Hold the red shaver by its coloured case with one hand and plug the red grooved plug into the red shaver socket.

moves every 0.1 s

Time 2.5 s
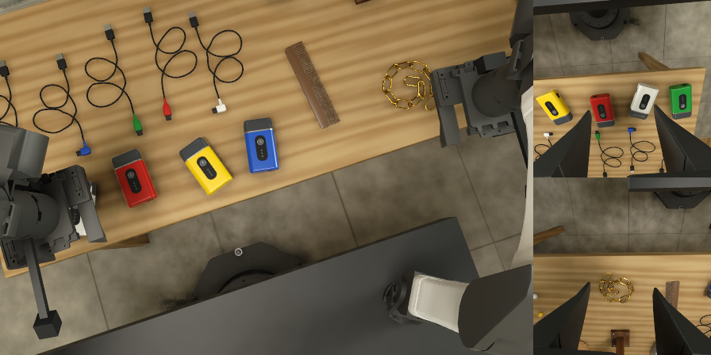C583 R571674285501600500405501469075 L430674246500600501405500469075

hold
R497501501502501501500 L501502505501500500500
R492502504505503503497 L502505512502501501493
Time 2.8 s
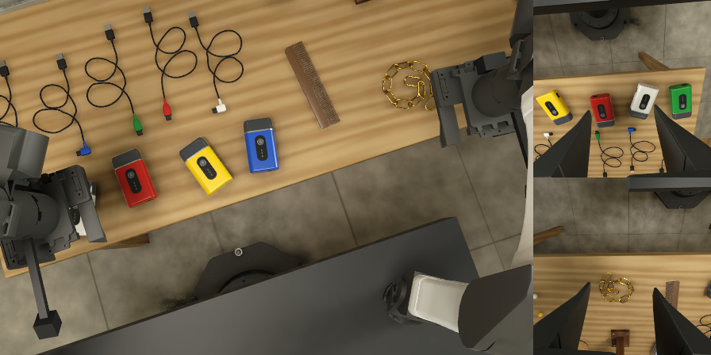C583 R571674285501600500405501469075 L430674246500600501405500470075

R483504506509507506500 L505511523504501502500
R473507510514511510495 L508517535507502502492
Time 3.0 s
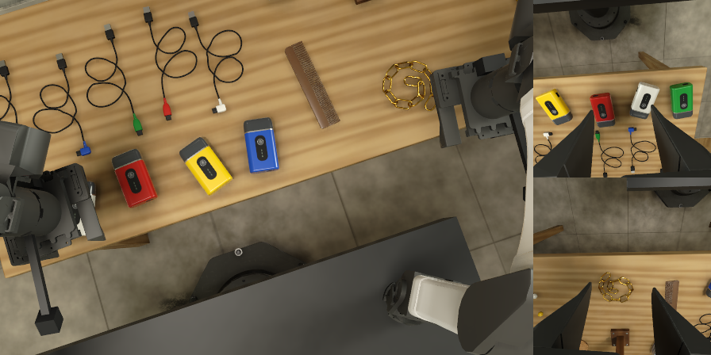C583 R570674285500600502405501470072 L431675247499600501405500470068

R462510514519515516500 L512523549510503503500
R453513519523519521496 L516528561513504503493
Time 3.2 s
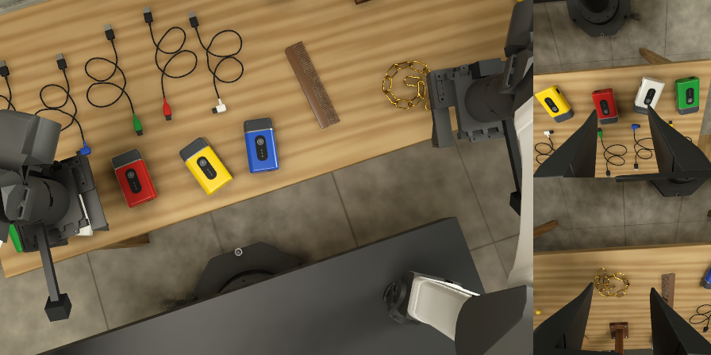C583 R567675285497600506404499473068 L432677250499600502404499471060

R445513524525521527500 L518532571515505504500
R438513528525521532496 L519533576516505504492
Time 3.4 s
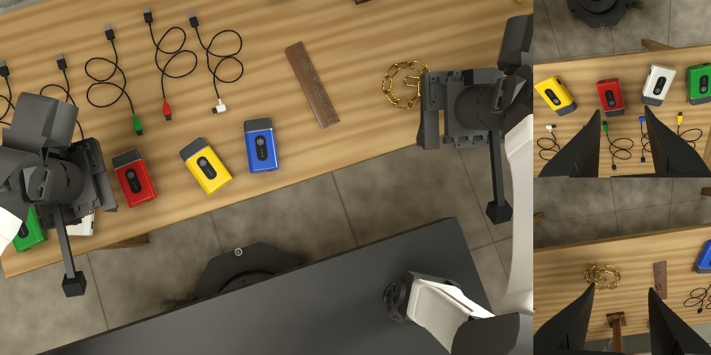C583 R560678285488598518402491483064 L435682261497600508404499473053

R434511532524519536500 L518535578517505504500
R430510534522517539497 L517535577517505504492
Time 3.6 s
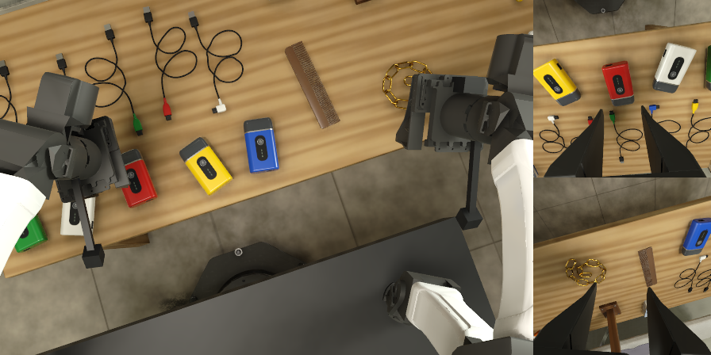C583 R552682287477593528403479490060 L438687271496599514403499475045

R429509535520513542500 L517536577517505505500
R428508534517510543496 L518536579517505505493
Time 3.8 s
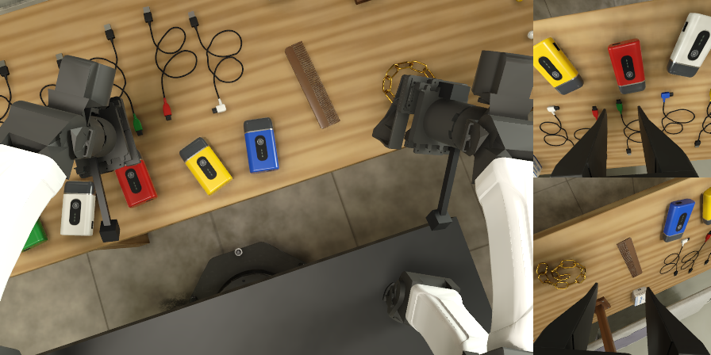C583 R542685289464586537407463495057 L441693281494598521403499477037

R429504533515507544500 L518535580517505505500
R430498532513503544497 L517534577516504504497
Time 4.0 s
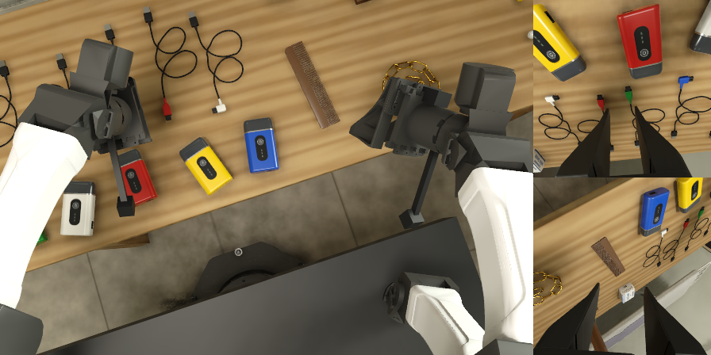C583 R533689292451576542415447497053 L444698293493596528402499479030

R433494529511500543500 L514533568514504504500
R436491527509497541497 L510535556512503504500
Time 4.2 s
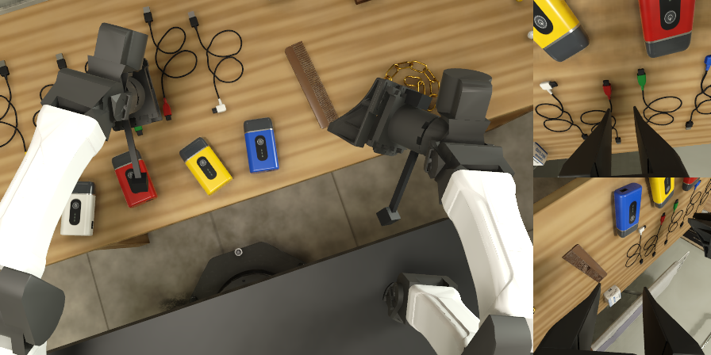C583 R524692294438565543426432497050 L446703304493593535402500481027

R439489525508494538500 L506534541
R440488524506491536497 L503532528506502503500
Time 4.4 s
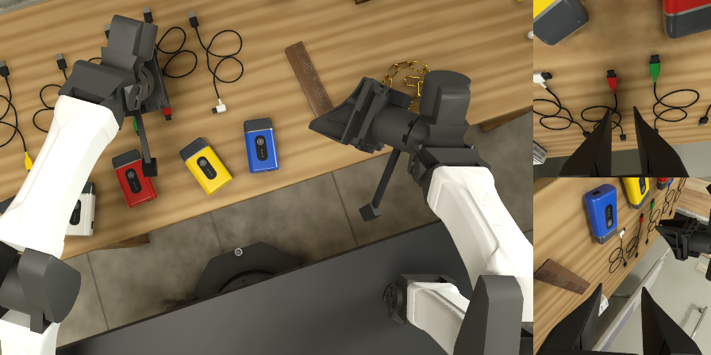C583 R515694296427554542439421496047 L448709311492592539402499481027

R440487521505488535500 L501526518
R439486518503485534496 L501520510
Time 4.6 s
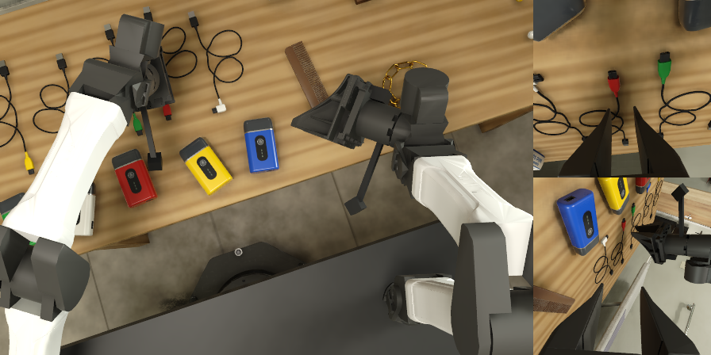C583 R507695298418544538451413495044 L448713313491591540402499482027

R437487515501481534500 L501513508
R435487514500477533496
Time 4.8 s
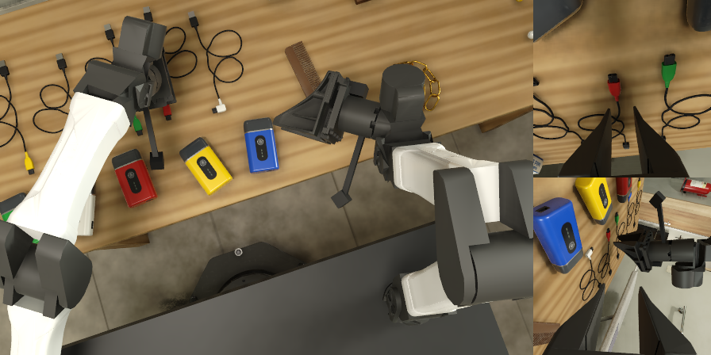C583 R498696300411532531464407495040 L448716314491591541402498482027

R434489512498473531500 L500505504501501501500
R433492507495469527497
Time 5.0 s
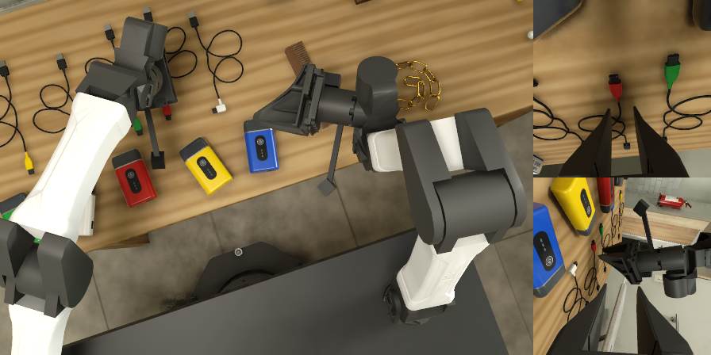C583 R488697303404520520478403494036 L449716315491590542402499482027

R438495501494467522500
R446498496493468517500
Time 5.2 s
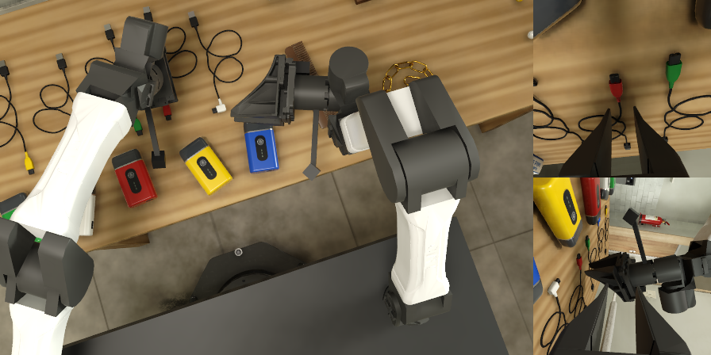C583 R480698304401511509488401495033 L449716315491590542402499482027

R459500493493472512500
R473501492493478507500
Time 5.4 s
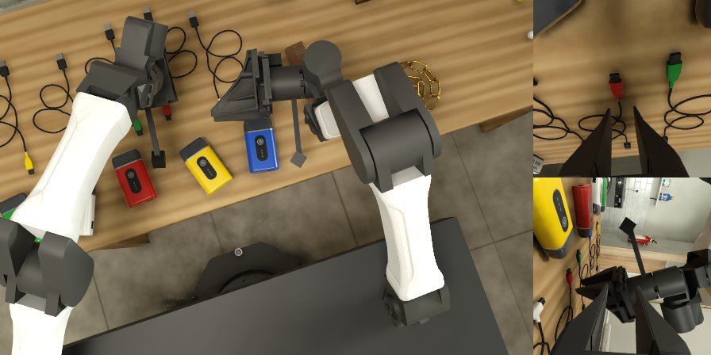C583 R470699305400502491499400496033 L449716315491590542402499482027

R485500492495484503500
hold
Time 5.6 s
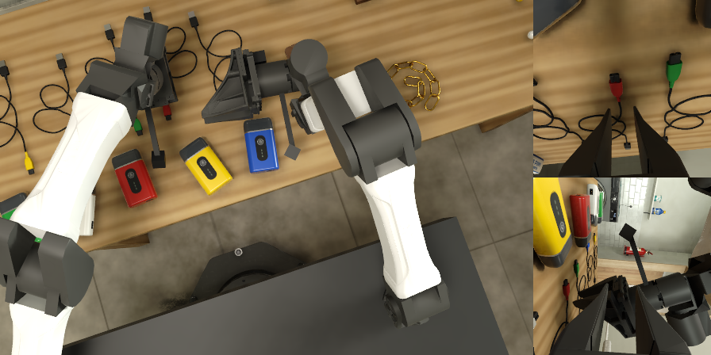C583 R466699304402499482501400499033 L449716315491590542402499482027

hold
hold
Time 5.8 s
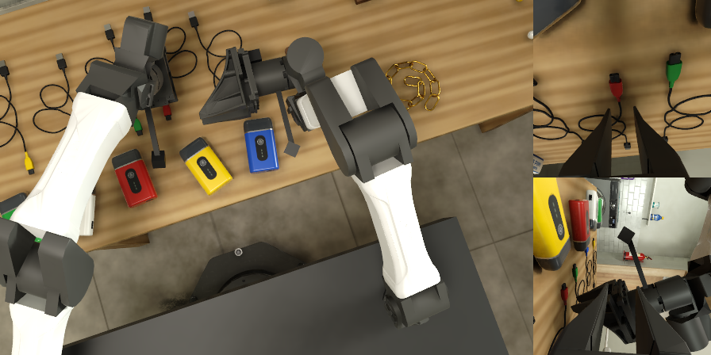C583 R465699304402498479502400500033 L449716315491590542402499482027

hold
L498504499499501502500
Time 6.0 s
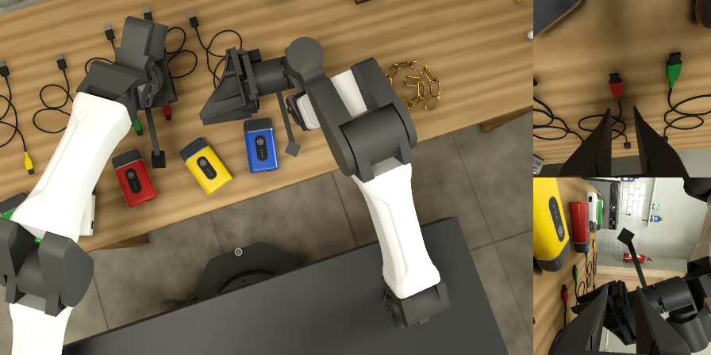C583 R466699303402498478502400500033 L449716315491590542402499482027

L498506498498501502500
R501501499499499500500 L499508498
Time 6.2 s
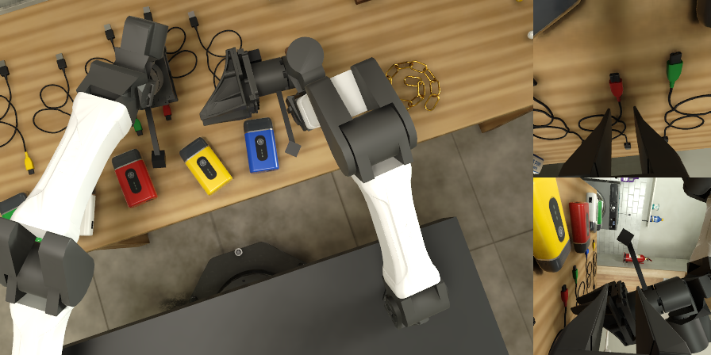C583 R466699303403498478502400500033 L449717315491590542402499482027

L499510498
L500511500
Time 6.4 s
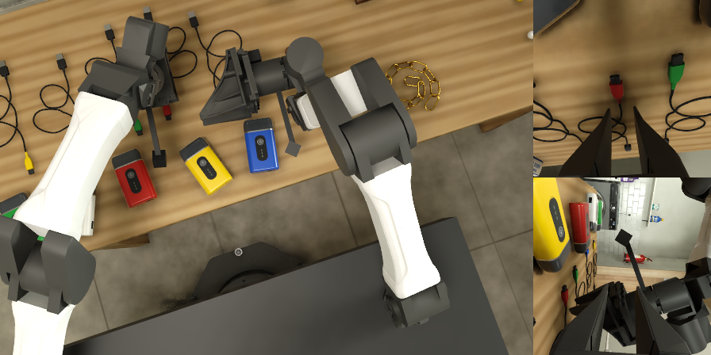C583 R466699303403498478501400501033 L449718315491590542402498482027

L501511502500501502500
L501511501
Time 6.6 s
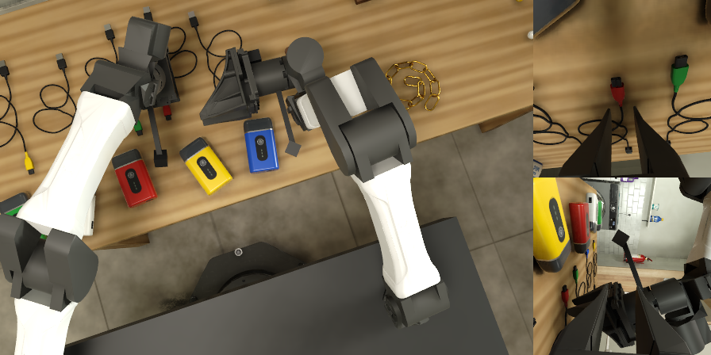C583 R466699303403498478502400501033 L449719316491590542402498482027

L500510499
L499508500500501502500
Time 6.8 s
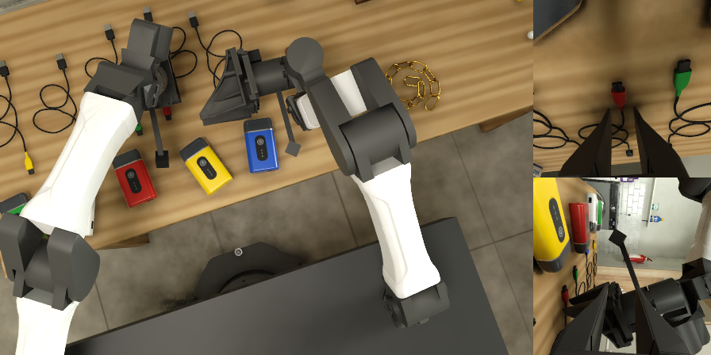C583 R466699303403498478502400501033 L449720315491591541402498483027

hold
hold
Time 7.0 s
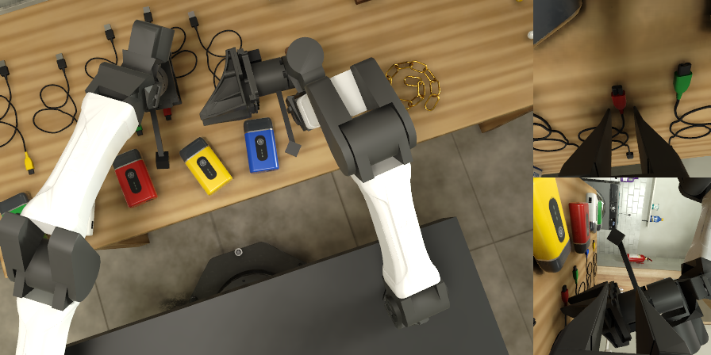C583 R466699303403498478502400501033 L449721315491591541401497483027

L499503502501500501473
hold
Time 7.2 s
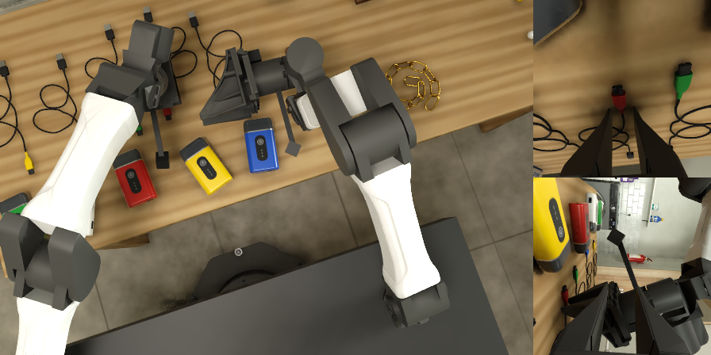C583 R466699303403498478502400501033 L450721315491591541401498483014

hold
L497503501500500502500
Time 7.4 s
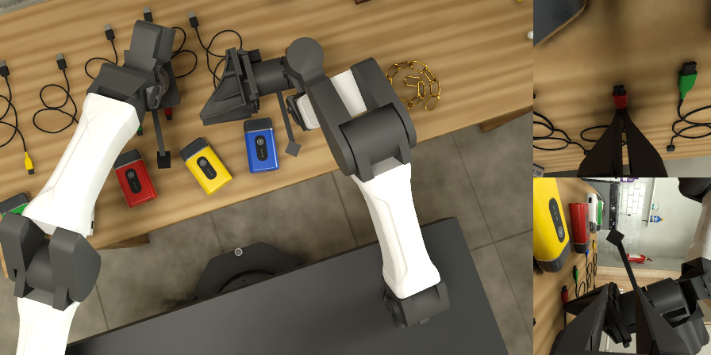C583 R466699303403498478502400501033 L450721316491591542401498483003

hold
hold
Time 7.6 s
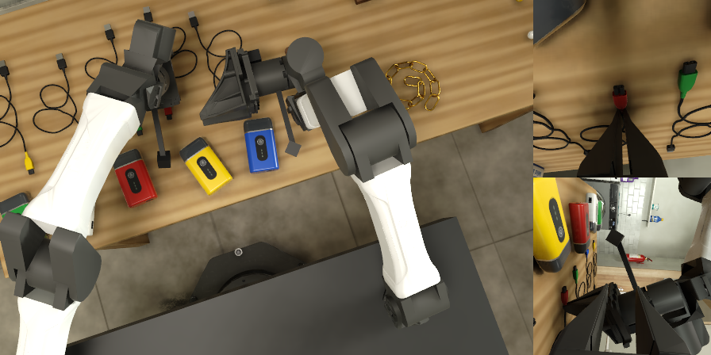C583 R466699303403498478502400501033 L450721316491590542401498483003

hold
L498503499
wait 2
L497495500
L497486500500500501500
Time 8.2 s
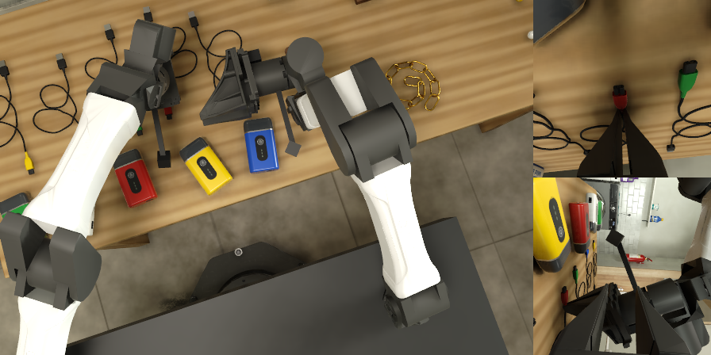C583 R466699303403498478502400501033 L450721316491590542401498483003

L499477498500499499500
L500472495500498496500
